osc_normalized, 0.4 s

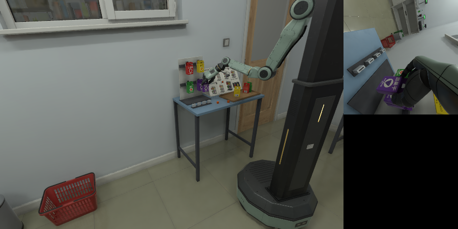R 603 378 179, 60 14 -79, -22 97 0, 34, tips 20 20 149, 20 92 150, 8 54 75, -13 51 67. Base. Camera -875 985 622, 89 -16 -43, -21 -98 -8

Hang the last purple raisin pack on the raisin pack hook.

[0.019, 0.004, 0.000, 0.000, 0.000, 0.000, 0.68, 0.000, 0.000, 0.000, 0.000, 0.000, 0.000, 0.000, 0.000, 0.000, 0.000, 0.000, 0.000, 0.000, 0.000, 0.000]
